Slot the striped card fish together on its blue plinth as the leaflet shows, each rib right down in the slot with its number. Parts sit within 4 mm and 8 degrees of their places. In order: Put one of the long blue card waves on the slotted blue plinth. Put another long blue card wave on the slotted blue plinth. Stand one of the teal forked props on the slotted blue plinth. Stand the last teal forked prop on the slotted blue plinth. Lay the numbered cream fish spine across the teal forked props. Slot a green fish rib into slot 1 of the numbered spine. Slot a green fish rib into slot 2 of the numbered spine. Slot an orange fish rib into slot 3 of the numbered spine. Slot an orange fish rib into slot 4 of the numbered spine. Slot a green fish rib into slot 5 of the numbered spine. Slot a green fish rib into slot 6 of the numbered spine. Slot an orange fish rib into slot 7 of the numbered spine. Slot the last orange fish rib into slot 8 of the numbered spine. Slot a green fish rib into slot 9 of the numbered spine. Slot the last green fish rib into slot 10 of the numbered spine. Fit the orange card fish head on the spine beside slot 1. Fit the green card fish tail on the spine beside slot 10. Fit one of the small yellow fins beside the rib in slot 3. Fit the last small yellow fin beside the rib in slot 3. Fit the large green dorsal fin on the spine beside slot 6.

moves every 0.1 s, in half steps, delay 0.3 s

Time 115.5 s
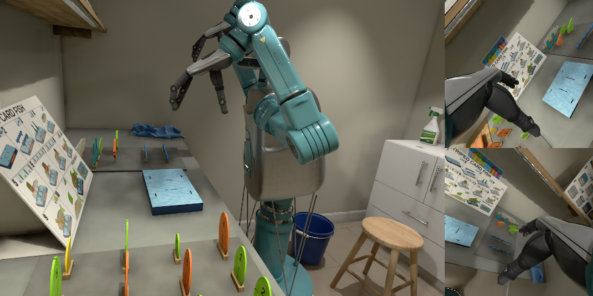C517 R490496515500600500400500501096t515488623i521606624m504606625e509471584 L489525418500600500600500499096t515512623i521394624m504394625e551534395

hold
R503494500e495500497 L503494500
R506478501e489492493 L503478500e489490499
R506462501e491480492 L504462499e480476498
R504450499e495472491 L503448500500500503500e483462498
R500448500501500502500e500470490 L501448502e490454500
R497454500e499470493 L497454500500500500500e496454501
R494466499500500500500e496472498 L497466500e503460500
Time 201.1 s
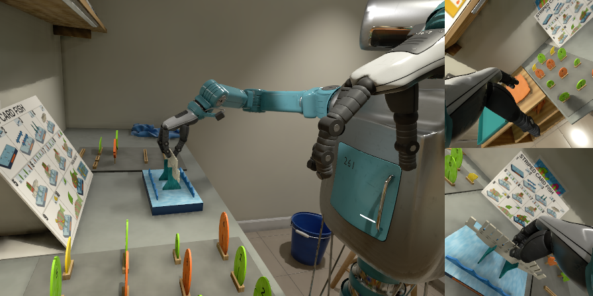C517 R468567452489599497407489466006t515535625i524556626m507557626e536530523 L540522319500600500596500528096t515512623i521394624m504394625e623490286

hold
R500498500m500499499
R503494500
R503492500
R500492500
hold
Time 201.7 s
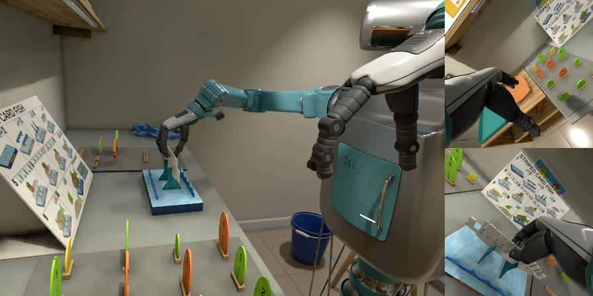C517 R468567452489599497407489466012t515534625i524560626m507560625e536530523 L540522319500600500596500528096t515512623i521394624m504394625e623490286

hold
hold
R501490502t500495500i500505500m500505500
R504480499
R510462490m500504500
R517450474m500502500
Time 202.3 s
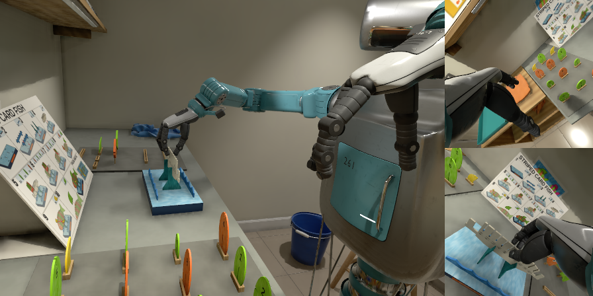C517 R468565452489599497407489466012t515533625i524560626m507560625e536529523 L540522319500600500596500528096t515512623i521394624m504394625e623490286

R529450449e474482474
R538460429502502499500e462484456
R546474413e456490445
R549486405500502497500
R551496403
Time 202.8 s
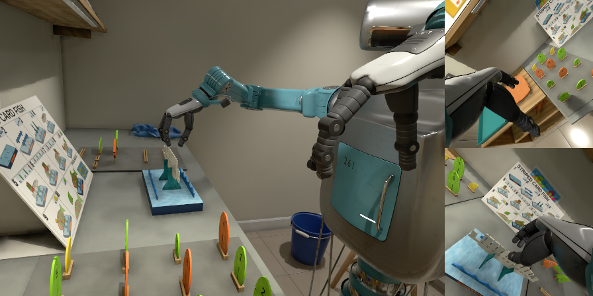C517 R473555445489599497407489466022t515529625i524565626m507565625e530526518 L540522319500600500596500528096t515512623i521394624m504394625e623490286

R551498401
R551500401
R551500401499502498500e467494406
R551500401500502497500
R550500402
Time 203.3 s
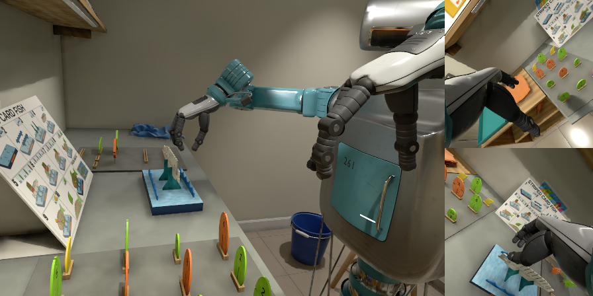C517 R485552420491600498406490467022t515529625i524565626m507565625e519526497 L540522319500600500596500528096t515512623i521394624m504394625e623490286

R550504402
R551506403499502498500
R549516405e503498398
R548526406e508488404
R548538409499500498500e515486409
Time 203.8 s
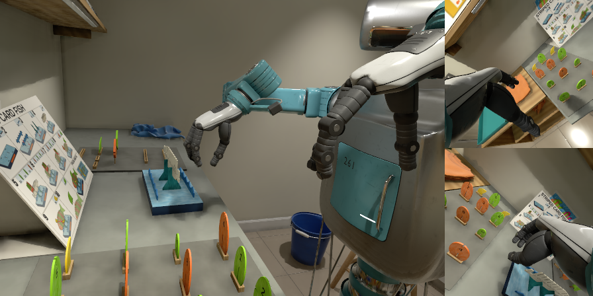C517 R497553396492600498406492468022t515529625i524565626m507565625e514524476 L540522319500600500596500528096t515512623i521394624m504394625e623490286

R547544411500500497500e520500413
R544546417e527514415
R540550422499502498500e529510424
R530552441e524502443
R519552462e515508465
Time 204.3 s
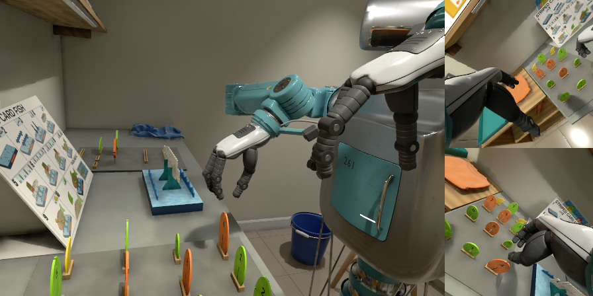C517 R511561369494600499405494470022t515529625i524565626m507565625e518524446 L540522319500600500596500528096t515512623i521394624m504394625e623490286

R506542482
R501528494
R498514501
hold
hold
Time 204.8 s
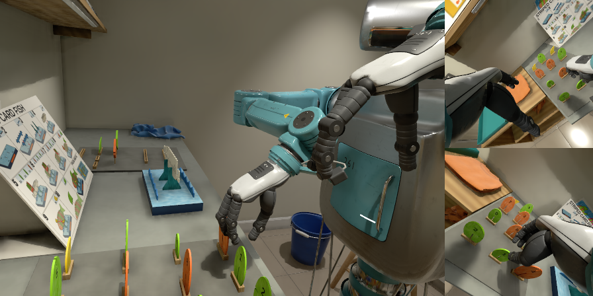C517 R516573358494600498405494471022t515529625i524565626m507565625e522526437 L540522319500600500596500528096t515512623i521394624m504394625e623490286

hold
hold
R504502499500496500500
R507502499500494500500
R506502501
hold
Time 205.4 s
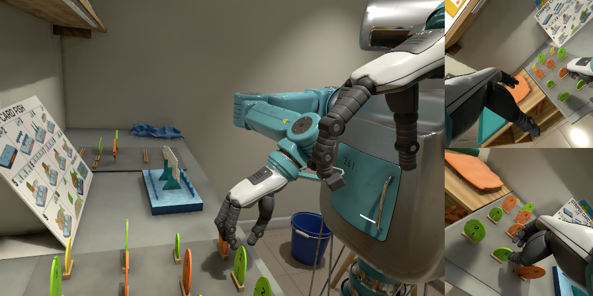C517 R516575358494600498405494469022t515529625i524565626m507565625e522527437 L540522319500600500596500528096t515512623i521394624m504394625e623490286

hold
hold
R498504501t500506500i500494500m500495500
R498510501
R498518501t500506499i500493499m500495500
R500522500t500506499i500493499m500495500
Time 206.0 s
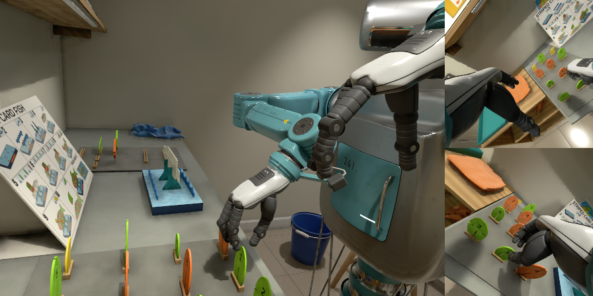C517 R517575358494600498405494468019t515530625i524564626m507564625e522527438 L540522319500600500596500528096t515512623i521394624m504394625e623490286

R500520500t500505500i500494500m500495500
R500514500i500495500m500495500
Rt500503500i500495500m500495500
Rt500499500i499499500m500495500
Rt500503499i499497499m500499499
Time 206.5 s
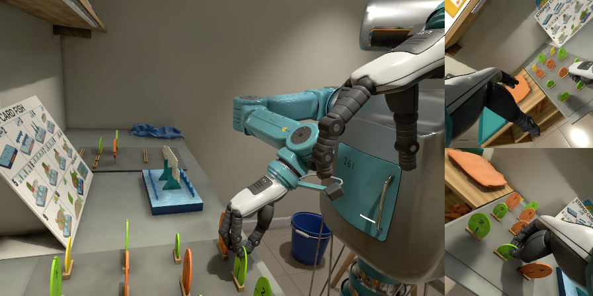C517 R517580358494600498405494468002t515538625i524554626m507556625e522530438 L540522319500600500596500528096t515512623i521394624m504394625e623490286

Rt500505498
Rt500506498i499496499
Rm500499500
hold
hold
hold
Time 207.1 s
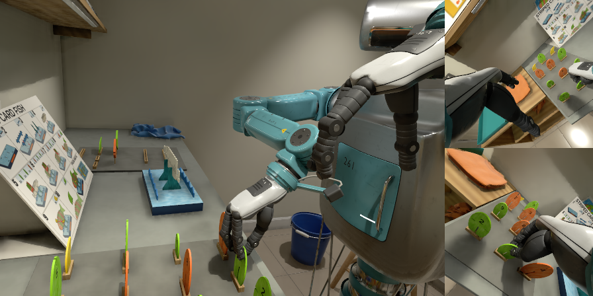C517 R517580358494600498405494468000t515539624i524553626m507554625e522530438 L540522319500600500596500528096t515512623i521394624m504394625e623490286

R499500498
hold
R496500498
R493498498
R493494498
R494490499
R497480500
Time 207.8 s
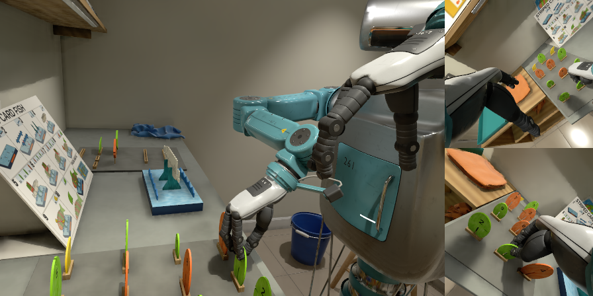C517 R516580358494600498405494468000t515539624i524553626m507554625e522530438 L540522319500600500596500528096t515512623i521394624m504394625e623490286

R497470500
R494456505500496500500
R486446511500492500500e489464519
R471436525500484500500m499498499
R457430536500478500500
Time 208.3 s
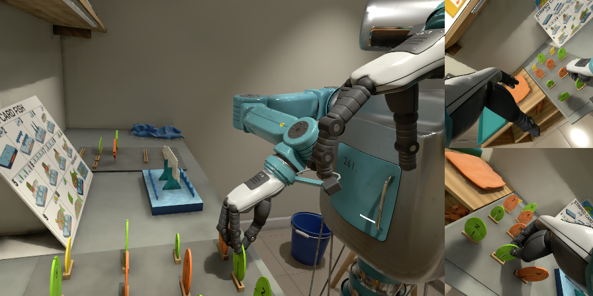C517 R515575358494600498406494468000t515539624i524553626m507554626e521527438 L540522319500600500596500528096t515512623i521394624m504394625e623490286

R448428547502472499500
R441426552502468499500t502504500
R440426553500468500500
R440428553500468500500
R441434554500468500500
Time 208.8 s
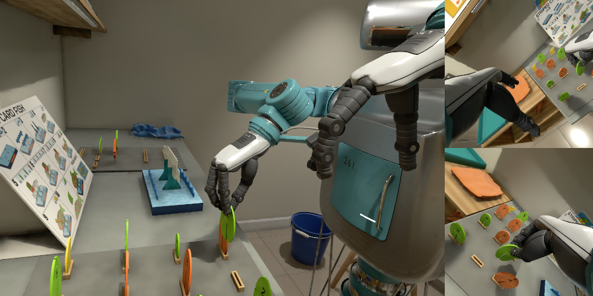C517 R505557366495600497413494451000t515539624i524552626m506554626e516517454 L540522319500600500596500528096t515512623i521394624m504394625e624490286

R446442558500466500500e498480571
R456460563500466500500
R462476568500464500500
R469490573502464499500
R473496575502462499500
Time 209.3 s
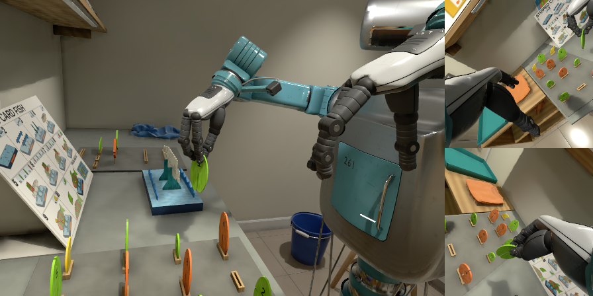C517 R491540381496600496432494427000t515539625i524552626m506554626e514513474 L540522319500600500596500528096t515512623i521394624m504394625e624490286

R476500575500462500500
R476500573500462500500
R474502574502462499500
R476500575502462499500
R483500578500464500500t501505498
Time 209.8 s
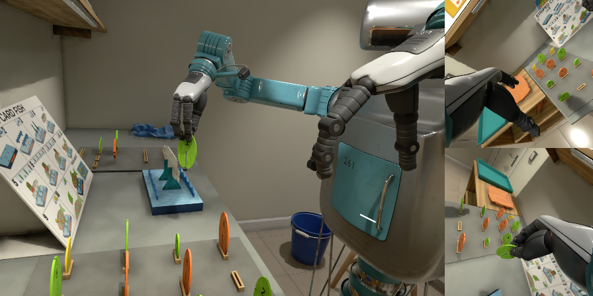C517 R484538398497600495456494410000t515539625i524552626m506554626e516516487 L540522319500600500596500528096t515512623i521394624m504394625e624490286

R491500579500464500500e513502538
R502502583503462500500e514502537
R512500585503462500500e514502537
R518500588502462499500
R520500589502462499500
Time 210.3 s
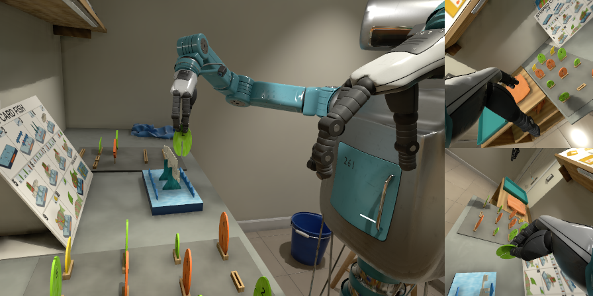C517 R479538421500600494492494401000t515539625i524552626m506554626e520520500 L540522319500600500596500528096t515512623i521394624m504394625e623490286

R519500585502464499500
R518500578502468499500
R513500558502476499500
R509500537502484499500
R504502518502492499500
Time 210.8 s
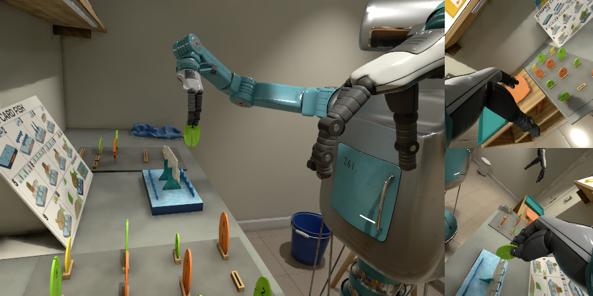C517 R484538443501600494525494403000t515539625i524552626m506554626e524521509 L540522319500600500596500528096t515512623i521394624m504394625e623490286

hold
R500500500
hold
hold
B504502500
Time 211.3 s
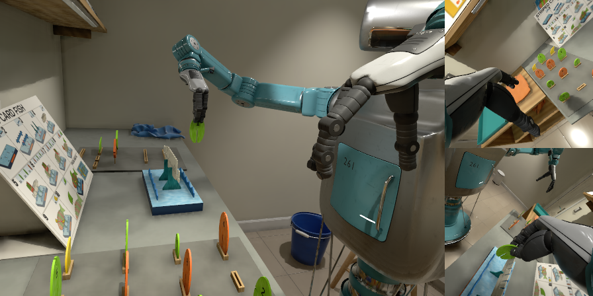C517 R486538450503600495535494406000t515539625i524552626m506554626e525522510 L540522319500600500596500528096t515512623i521394624m504394625e623490286

B514510501
B525520501
B533527501
B534527501
B526521501
B513511501
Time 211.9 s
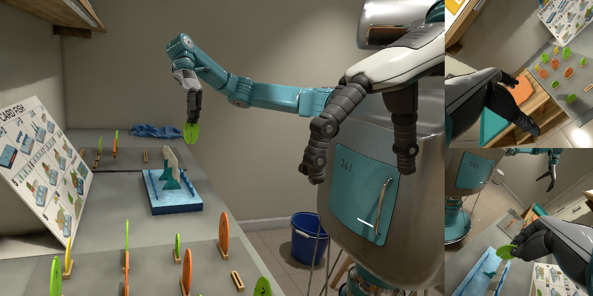C517 R479538440503600495535495406000t515539625i524552626m506554626e518522500 L534522309500600500596500528096t515512623i521394624m504394625e617490276

hold
hold
hold
Rt500504499
hold
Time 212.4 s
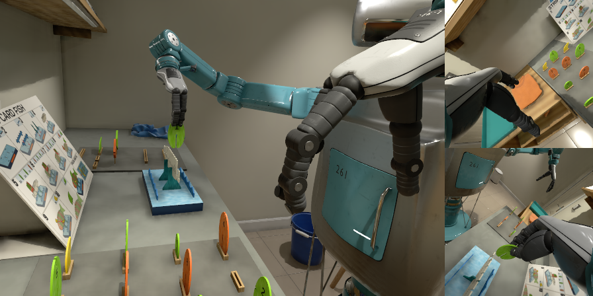C517 R474538432503600495535495406000t515539625i524552626m506554626e512521492 L529521301500600500596500528096t515512623i521394624m504394625e612490268

hold
R501506502
R502514503
R504524505
R502528503
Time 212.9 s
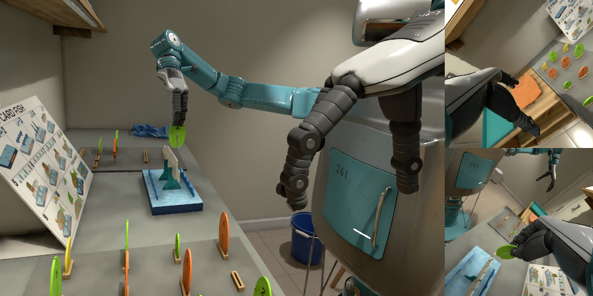C517 R474538432503600495535495406000t514538625i524552626m506554626e512522493 L529522301500600500596500528096t515512623i521394624m504394625e612490268

R501524502
R500518500
R500510500
hold
hold
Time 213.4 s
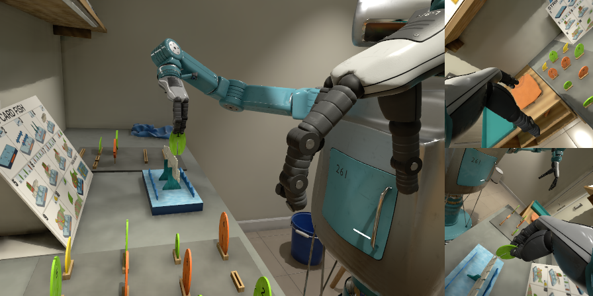C517 R474544433503600495535495406000t514538625i524552626m506554626e514525494 L529522301500600500596500528096t515512623i521394624m504394625e612490268

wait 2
R501502502498504501500
R500504503498510501500
R500508503500514503500
R501512502501514502500
R501518502500510500500
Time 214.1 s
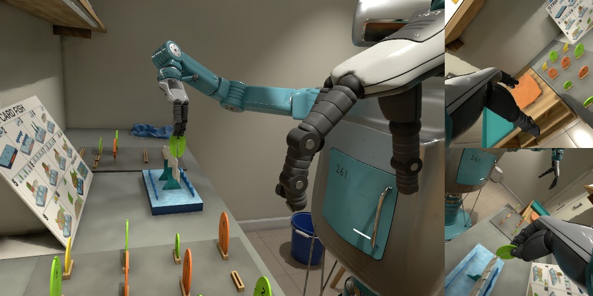C517 R474545433502600494532494405000t514538625i524552626m506554626e515525496 L529522301500600500596500528096t515512623i521394624m504394625e612490268

R500524500
R500530500
R500532500
R500528500
R500520500
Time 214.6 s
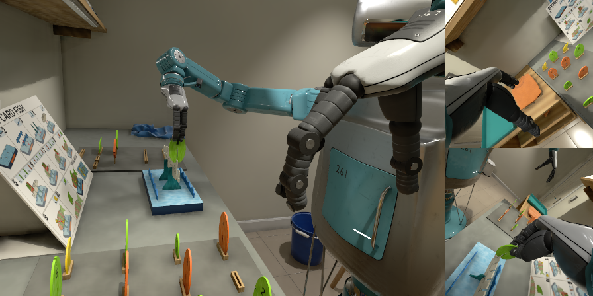C517 R474550433501600495525495403000t514538625i524552626m506554626e517527499 L529522301500600500596500528096t515512623i521394624m504394625e612490268

R500512500
hold
hold
hold
hold
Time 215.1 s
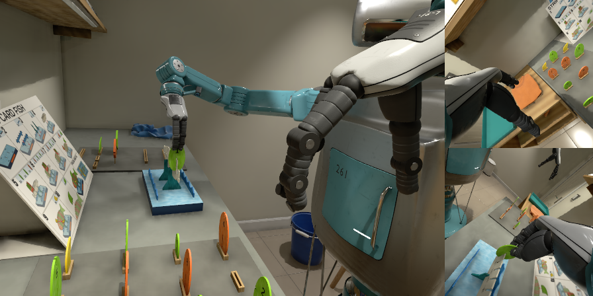C517 R474555433501600495525495403000t514538625i524552626m506554626e518529499 L529522301500600500596500528096t515512623i521394624m504394625e612490268

R497500500502500496500
R493502498504500492500
R492504496504500492500
R495504497504500492500
R498506497
R499506496
R502506499
